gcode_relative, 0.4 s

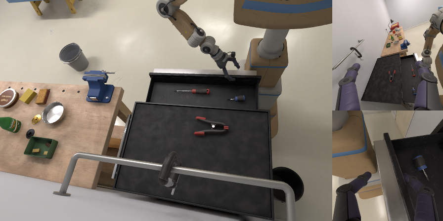R 130 -167 69, 18 64 -74, 97 -26 1, 70, tips 0 -47 146, 0 40 146. L 275 5 623, 26 -92 -29, -92 -15 -36, 126, tips 0 75 146, 0 -74 147. Camera 806 -251 1029, -39 -25 -89, -17 97 -20

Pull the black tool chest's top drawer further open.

T1 G91 G1 X2.8 Y-0.2 Z36.0 A0.0 B0.0 C0.0 S68.6
T1 M100 (index) 0.0 4.5 0.2
